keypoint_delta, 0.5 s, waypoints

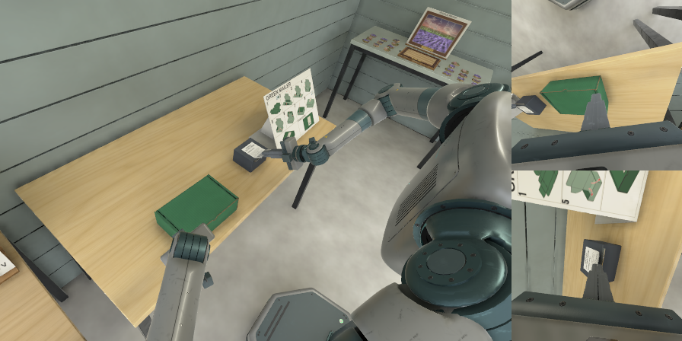R 162 811 864, -64 58 50, 46 82 -36, 0. L -95 761 391, -14 85 51, -71 27 -65, 0. Base. Camera 910, 11 73 68, 99 -14 0

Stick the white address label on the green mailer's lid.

R493472507500499500500499500 L500500500497501497503499503 B500500500
